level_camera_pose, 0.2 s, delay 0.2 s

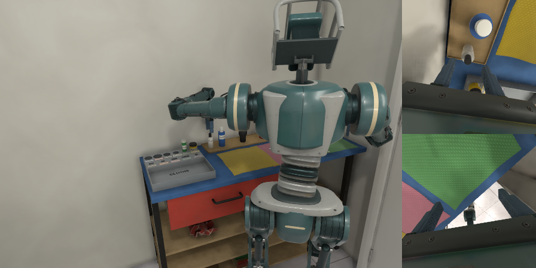R 672 582 1348, 0 100 0, 96 0 -27, 110. L 14 563 1465, 0 100 -1, 31 -1 -95, 52. Base. Camera 685, -2 37 93, 100 6 0
R668646587500600500596500473110 L503641616500600499531499405052 B500500500

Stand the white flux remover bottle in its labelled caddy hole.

R668645587 L504655617500600499531499405052
